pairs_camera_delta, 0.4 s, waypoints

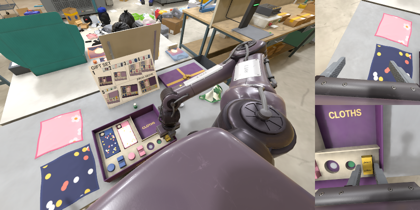R 52 166 656, 0 60 80, 87 -39 29, 31. L -539 332 328, -42 7 90, 75 -53 40, 110. Base. Head -41 53. Camera 699, 0 -60 -80

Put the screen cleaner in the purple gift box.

R: position x=-26 y=-46 z=-11 rotation rx=-0.1 ry=+1.1 rz=+1.6 grip=+3 | L: position x=+1 y=+0 z=-1
